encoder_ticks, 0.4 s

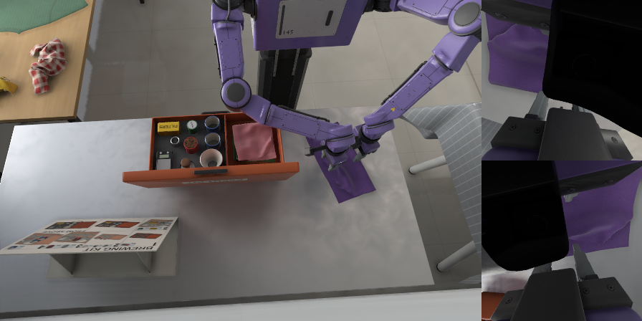R joints 66 5 94 74 -81 -98 -8, 474 80 39, -3 9 -100, 96 28 0, 44. L joints 120 25 26 111 -62 -38 -4, 444 177 38, 2 -6 -100, -96 -28 0, 44. Torso joints 836. Base. Camera 916 -259 1111, -40 2 -92, 7 100 -1
2798,2100,3122,2888,1131,936,1959,44,3410,2330,2341,3308,1348,1619,2002,44,836,0,0,2048

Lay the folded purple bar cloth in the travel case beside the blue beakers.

2781,2096,3114,2871,1108,969,1936,44,3378,2323,2340,3292,1317,1637,2016,44,835,0,0,2048
